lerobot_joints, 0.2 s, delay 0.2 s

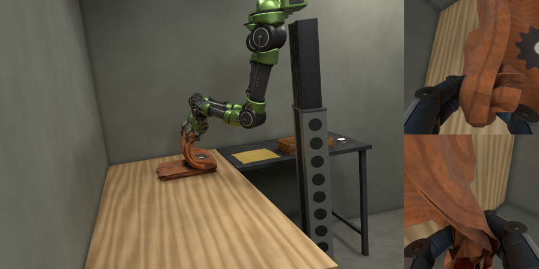R joints 14 4 105 -12 -102 -21, 578 -361 214, 70 -13 -71, 72 20 67, 1, tips 0 -13 146, 12 5 148, -12 6 148. L joints -41 14 91 16 -88 39, 530 -175 213, 66 -33 -67, -75 -22 -63, 0, tips 0 11 146, 12 -6 147, -12 -6 148. Torso joints 772. Base. Camera 299 1817 646, 7 -98 -20, -99 -5 -12
{"right_j1.pos": 13.9, "right_j2.pos": 4.4, "right_j3.pos": 104.9, "right_j4.pos": -11.9, "right_j5.pos": -101.6, "right_j6.pos": -20.9, "right_grip.pos": 1, "right_thumb_x.pos": 0.0, "right_thumb_y.pos": -13.0, "right_thumb_z.pos": 145.9, "right_index_x.pos": 11.5, "right_index_y.pos": 5.3, "right_index_z.pos": 148.0, "right_middle_x.pos": -11.5, "right_middle_y.pos": 5.8, "right_middle_z.pos": 148.3, "left_j1.pos": -40.9, "left_j2.pos": 13.6, "left_j3.pos": 91.0, "left_j4.pos": 16.3, "left_j5.pos": -87.8, "left_j6.pos": 39.3, "left_grip.pos": 0, "left_thumb_x.pos": 0.0, "left_thumb_y.pos": 11.4, "left_thumb_z.pos": 145.6, "left_index_x.pos": 11.5, "left_index_y.pos": -5.6, "left_index_z.pos": 147.4, "left_middle_x.pos": -11.5, "left_middle_y.pos": -5.6, "left_middle_z.pos": 147.5, "t1.pos": 772.3, "forward.pos": 0.0, "left.pos": 0.0, "turn_left.pos": 0.0}

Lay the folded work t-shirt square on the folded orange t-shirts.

{"right_j1.pos": 13.4, "right_j2.pos": 5.5, "right_j3.pos": 103.0, "right_j4.pos": -12.5, "right_j5.pos": -101.3, "right_j6.pos": -20.9, "right_grip.pos": 0, "right_thumb_x.pos": 0.0, "right_thumb_y.pos": 5.7, "right_thumb_z.pos": 137.3, "right_index_x.pos": 11.5, "right_index_y.pos": -11.3, "right_index_z.pos": 139.9, "right_middle_x.pos": -11.5, "right_middle_y.pos": -11.3, "right_middle_z.pos": 140.2, "left_j1.pos": -40.0, "left_j2.pos": 14.4, "left_j3.pos": 89.3, "left_j4.pos": 17.0, "left_j5.pos": -87.5, "left_j6.pos": 38.5, "left_grip.pos": 0, "left_thumb_x.pos": 0.0, "left_thumb_y.pos": -7.7, "left_thumb_z.pos": 136.4, "left_index_x.pos": 11.5, "left_index_y.pos": 9.5, "left_index_z.pos": 140.2, "left_middle_x.pos": -11.5, "left_middle_y.pos": 9.9, "left_middle_z.pos": 139.8, "t1.pos": 772.3, "forward.pos": 0.1, "left.pos": 0.0, "turn_left.pos": 0.0}
